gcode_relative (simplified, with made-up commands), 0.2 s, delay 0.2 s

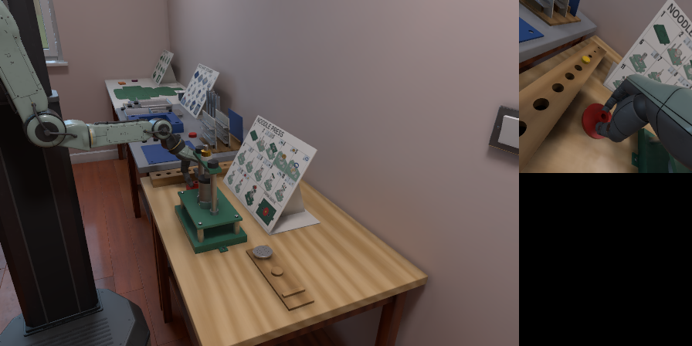R 40 535 792, 0 0 -100, 13 99 0, 11, tips 19 34 148, 21 75 150, 8 53 86, -13 49 76. Base. Camera 1246 85 1397, -78 47 -40, 51 86 3

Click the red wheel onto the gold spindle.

G91 G1 X2.8 Y-0.4 Z43.0 A0.0 B0.0 C0.0 S0.0
M100 (middle) 0.1 0.1 -2.6
M100 (ring) 0.0 1.0 -1.9
